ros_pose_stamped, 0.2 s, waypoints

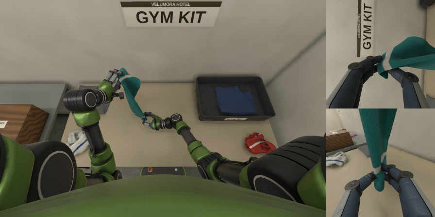R 455 130 165, 54 78 -31, 82 -57 0, 0, tips 0 -8 146, 12 5 147, -12 6 147. L 512 197 525, 93 -33 -17, -16 6 -98, 0, tips 0 9 144, 12 -4 146, -12 -5 147. Base. Head 0 64. Camera 95 1 1028, 44 0 -90, 0 -100 0
right_pose: {position: {x: 0.4553, y: 0.1302, z: 0.1648}, orientation: {x: -0.718, y: -0.376, z: -0.519, w: 0.272}}
right_gripper: {position: 0.0000}
right_thumb: {thumb_x: 0.0000, thumb_y: -0.0080, thumb_z: 0.1458}
right_index: {index_x: 0.0115, index_y: 0.0055, index_z: 0.1473}
right_middle: {middle_x: -0.0115, middle_y: 0.0061, middle_z: 0.1471}
left_pose: {position: {x: 0.5119, y: 0.1971, z: 0.5254}, orientation: {x: -0.441, y: 0.627, z: -0.525, w: 0.371}}
left_gripper: {position: 0.0000}
left_thumb: {thumb_x: 0.0000, thumb_y: 0.0092, thumb_z: 0.1439}
left_index: {index_x: 0.0115, index_y: -0.0037, index_z: 0.1461}
left_middle: {middle_x: -0.0115, middle_y: -0.0050, middle_z: 0.1467}
base: {forward: 0.0000, left: 0.0000, turn_left: 0.000}
head: {pan: -0.001, tilt: 1.117}

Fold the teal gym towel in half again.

right_pose: {position: {x: 0.4553, y: 0.1301, z: 0.1648}, orientation: {x: -0.718, y: -0.376, z: -0.519, w: 0.272}}
right_gripper: {position: 0.0004}
right_thumb: {thumb_x: 0.0000, thumb_y: 0.0254, thumb_z: 0.1237}
right_index: {index_x: 0.0115, index_y: -0.0225, index_z: 0.1318}
right_middle: {middle_x: -0.0115, middle_y: -0.0203, middle_z: 0.1318}
left_pose: {position: {x: 0.5119, y: 0.1970, z: 0.5256}, orientation: {x: -0.441, y: 0.627, z: -0.525, w: 0.370}}
left_thumb: {thumb_x: 0.0000, thumb_y: -0.0202, thumb_z: 0.1253}
left_index: {index_x: 0.0115, index_y: 0.0204, index_z: 0.1319}
left_middle: {middle_x: -0.0115, middle_y: 0.0207, middle_z: 0.1315}
